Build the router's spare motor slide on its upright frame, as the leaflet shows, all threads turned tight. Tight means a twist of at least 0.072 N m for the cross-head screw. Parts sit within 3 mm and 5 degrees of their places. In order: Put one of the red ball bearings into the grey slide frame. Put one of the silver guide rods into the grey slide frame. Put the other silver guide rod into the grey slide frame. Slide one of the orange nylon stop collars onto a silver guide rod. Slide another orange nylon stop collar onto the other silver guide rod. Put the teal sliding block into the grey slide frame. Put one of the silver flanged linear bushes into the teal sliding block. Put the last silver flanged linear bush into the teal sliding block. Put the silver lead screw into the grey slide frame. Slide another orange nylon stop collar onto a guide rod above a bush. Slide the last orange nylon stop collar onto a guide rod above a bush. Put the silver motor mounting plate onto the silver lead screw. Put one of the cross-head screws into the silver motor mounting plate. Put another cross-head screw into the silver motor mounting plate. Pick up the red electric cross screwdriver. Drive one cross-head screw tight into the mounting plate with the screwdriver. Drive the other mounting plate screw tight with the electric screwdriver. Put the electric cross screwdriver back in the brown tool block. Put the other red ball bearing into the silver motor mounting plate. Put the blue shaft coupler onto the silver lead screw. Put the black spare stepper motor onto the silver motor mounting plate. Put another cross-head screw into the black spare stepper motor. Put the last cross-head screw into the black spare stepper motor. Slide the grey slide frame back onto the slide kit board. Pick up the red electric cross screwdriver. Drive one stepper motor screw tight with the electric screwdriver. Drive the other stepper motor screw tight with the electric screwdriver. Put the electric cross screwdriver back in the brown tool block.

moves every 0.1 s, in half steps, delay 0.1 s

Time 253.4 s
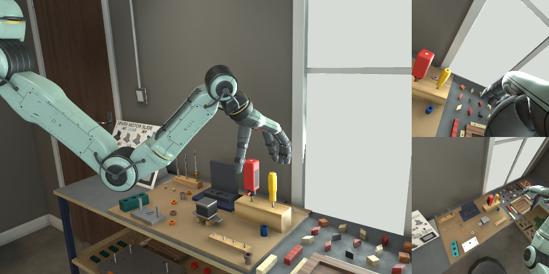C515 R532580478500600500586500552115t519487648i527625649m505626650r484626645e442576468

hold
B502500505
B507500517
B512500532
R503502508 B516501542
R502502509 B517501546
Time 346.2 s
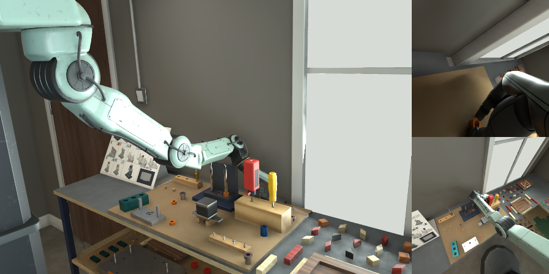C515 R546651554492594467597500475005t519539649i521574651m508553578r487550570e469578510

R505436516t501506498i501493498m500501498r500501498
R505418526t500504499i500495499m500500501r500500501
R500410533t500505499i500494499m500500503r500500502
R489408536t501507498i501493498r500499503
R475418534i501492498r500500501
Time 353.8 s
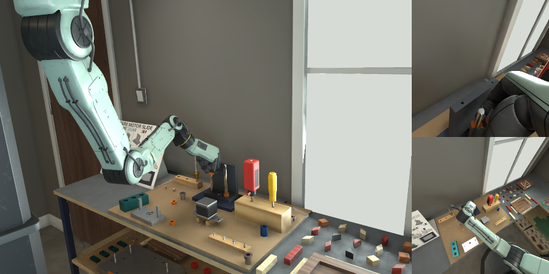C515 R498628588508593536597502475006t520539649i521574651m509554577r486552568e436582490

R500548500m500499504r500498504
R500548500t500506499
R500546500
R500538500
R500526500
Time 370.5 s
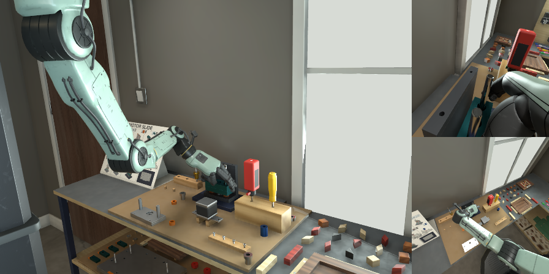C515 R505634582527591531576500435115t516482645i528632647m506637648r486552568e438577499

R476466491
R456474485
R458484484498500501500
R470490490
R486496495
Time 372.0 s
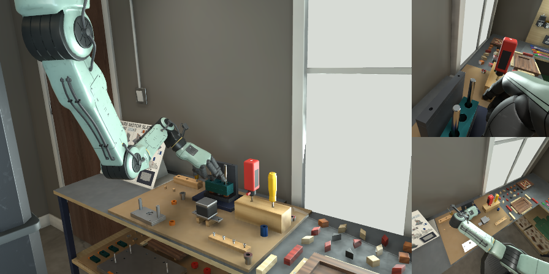C515 R496627579526592531576500435086t519487647i521626648m507558609r487550574e433580495

Rm501498489r500499505
Rr500499503
Rm500500498
hold
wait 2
R457500520t500508501i500491502
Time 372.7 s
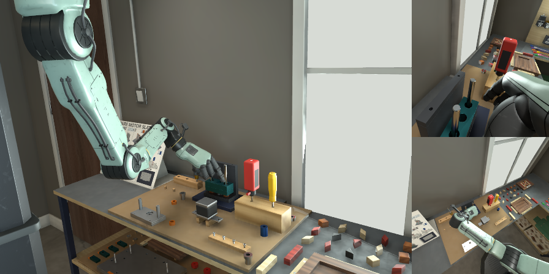C515 R496627579526592531576500435083t520487647i520625648m508553590r487548580e433580495

R418506537498498501500t500511501i500487502
R410530541t500512501i500486501
R421556538497500502500t500511500i500489500
R434570532t500510500i500490500
R445570527500498503500t500510499i500490494
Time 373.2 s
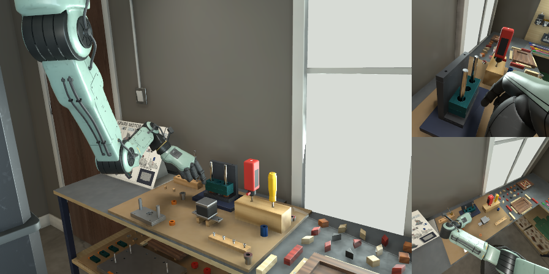C515 R476635588525592529576499436057t520503649i520607650m508553590r487548580e426576504

R461554517500498503500t500510494i500489488
R476532511t500511487i501491485
R486514505t501510483i502492487
Rt502508486i502492492
Rt502508493i501496497
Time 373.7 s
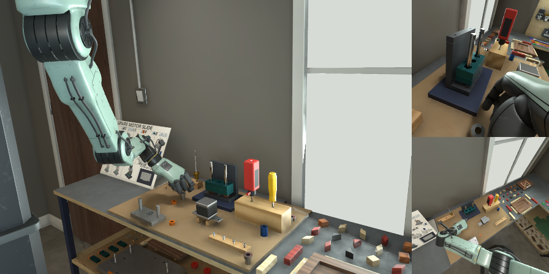C515 R468646591525592529577500436033t521520636i521590633m508553590r487548580e424572508

Rt501504498i501497500
Ri500498500
hold
Rt500502500
R500504500t500501499i500498499
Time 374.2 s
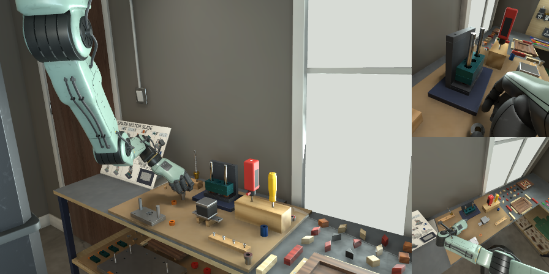C515 R468646591524593529577500436023t522526629i522585630m508553590r487548580e424573508

R500514500i500499500
R498524501t500501499i500499500
R498526501t500501500i500501500
R498522501
R499520498
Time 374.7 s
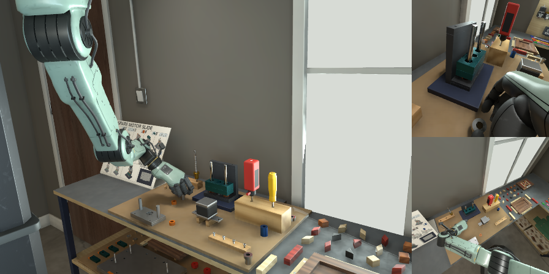C515 R468651592524593529577500436021t522528628i523584630m508553590r487548580e424571511

R499516498
R500508500
hold
hold
Rt500501500i500499500
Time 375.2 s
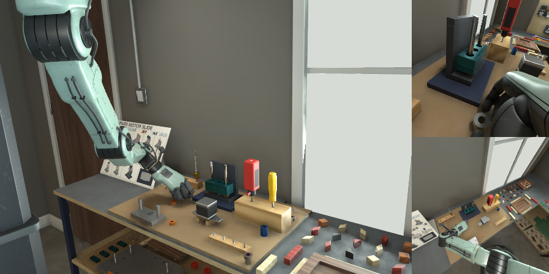C515 R468654592524593529577500436021t522529628i523584630m508553590r487548580e424570512

Rt500505500i500496500
hold
Ri501496500
Ri501496500
Rt500501500i501496500
Rt500502500i500496500
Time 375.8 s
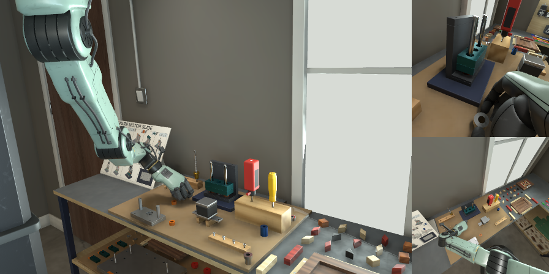C515 R468654592524593529577500436013t522533629i524579630m508553590r487548580e424570512

Rt500503500i500496500
Rt500500501i500496500
Rt500500499i500499499
Rt500503498i500498498m500500497r500500497
Rt501506497i501496498m500500496r500500496
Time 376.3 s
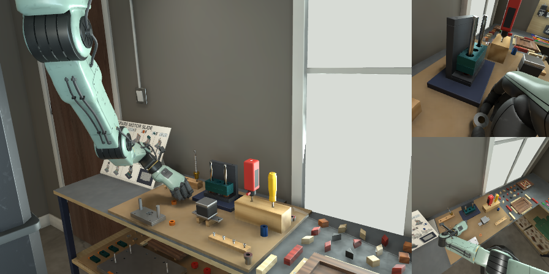C515 R468654592524593529577500436011t522534629i524575630m508552589r487548580e424570512

Rm500500496
Rt500505499i501495499m500500496r500500496
Ri501494498m500500496
Rm500500496r500500497
Rt500506498m500500496r500501497
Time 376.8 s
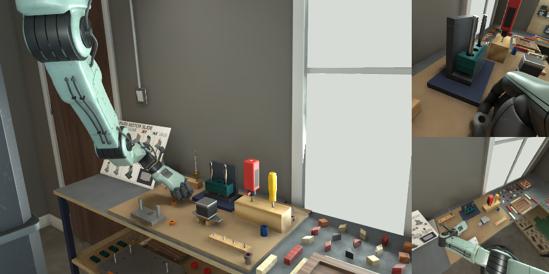C515 R468654592524593529577500436008t522536628i524575630m508553583r487548574e424570512

hold
R500496500m500500497r500501497
R502486499m500501497r500501497
R503462498
R508436497500504500500
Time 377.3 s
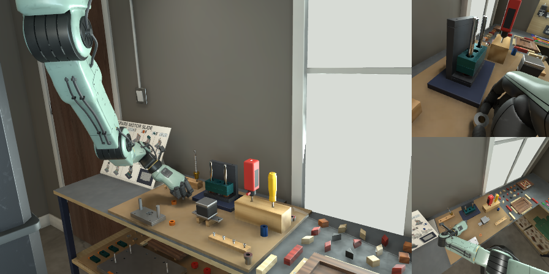C515 R468651592524593529577500436009t522536628i524575630m508553577r487550569e424572510

R524420492500506500500m500501499r500502499
R544412489500508500500
R555412483500508500500
R561412481499508498500
R563416480499508498500
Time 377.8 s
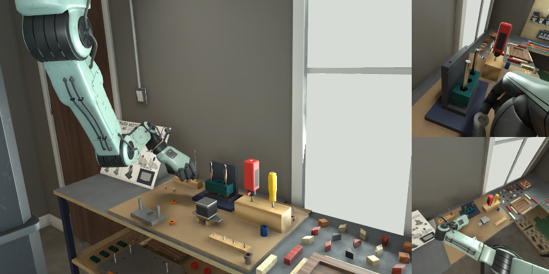C515 R478629589525593528573501432009t522536628i524575630m508555576r487552567e429575505

R565418480499508498500
R574428479499508498500
R583438477500508500500
R589450475500508500500
R589462472500508497500
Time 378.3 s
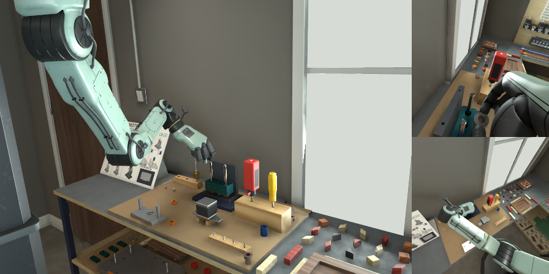C515 R498609583527593526568501427009t522536628i524575630m508555576r487552567e438573506

R575480476500506497500
R552494483499504498500
R527502492
R507506500502502499500
hold
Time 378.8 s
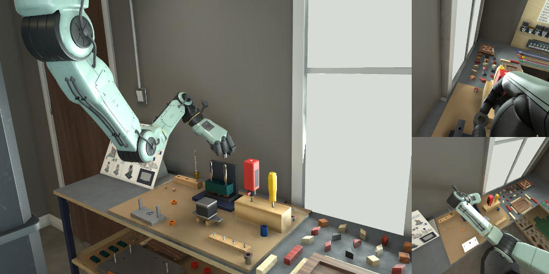C515 R513605578528593525565500424009t522536628i524575630m508555576r487552567e444571506

R499502498
hold
hold
R499510498
R496520498
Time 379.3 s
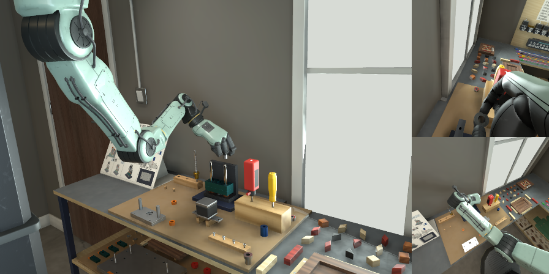C515 R513606578529592525565501424009t522536628i524575630m508555576r487552567e443572505

R496524498502500499500
R498520497
R499516498
R500512500
R500508500
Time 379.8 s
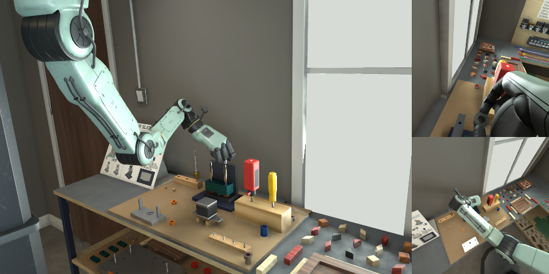C515 R513612578529592526565501424009t522536628i524575630m508555576r487552567e443573504

R500506500
R500506500
R499504498t502506498
hold
R500500500
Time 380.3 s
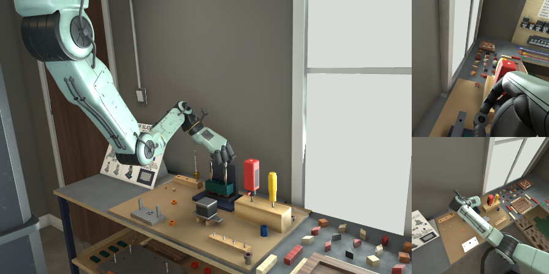C515 R513613578529592526565501424009t522536629i524575630m508555576r487552567e443573504

hold
hold
R502522499
R502544499
R500554497
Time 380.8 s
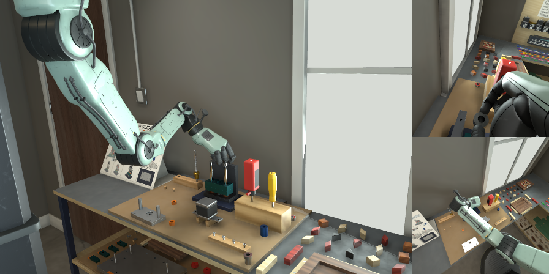C515 R513617577529592526565501424009t523536629i524575630m508555576r487552567e442573503

R500552500
R500550500
R500546500
R500532497
R502516499
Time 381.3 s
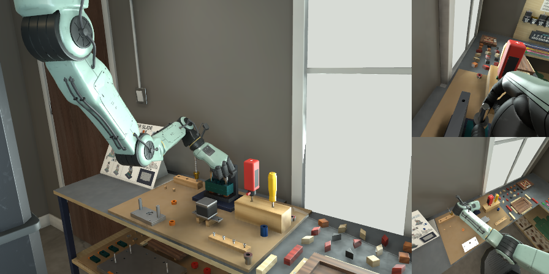C515 R513631577529592526565501424009t523536629i524575630m508555576r487552567e442573503

R500506500
R500502500
hold
hold
R500500500500500497500
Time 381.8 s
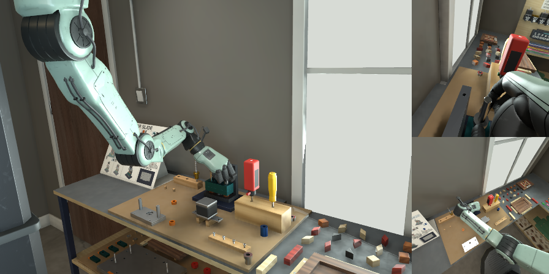C515 R513632577529592526565501424009t523536629i524575630m508555576r487552567e443573503

R497502500499500496500
R497504500
R500504500499500498500
R500504500
R500504500
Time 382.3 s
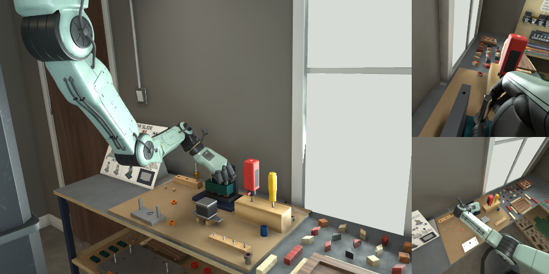C515 R513633577531591525565499424009t523536629i524574630m508555576r487552567e442573504

hold
hold
R500504500
R500508500
R500510500
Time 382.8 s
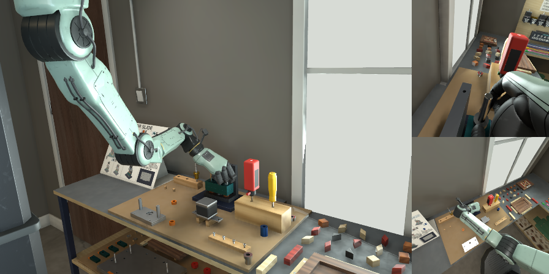C515 R513634577531591525565499424009t523536629i524575630m508555576r487552567e442573504

R500510500
R500510500
R500508500
Rt499506498
R499502498
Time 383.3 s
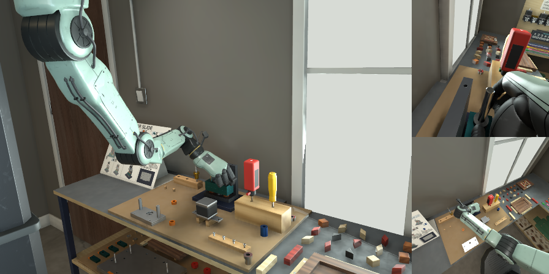C515 R513637578532591525565499424009t523536628i524575630m508555576r487552567e442573504

hold
hold
hold
Rt500503499i500497499
Rt500500501i500499500
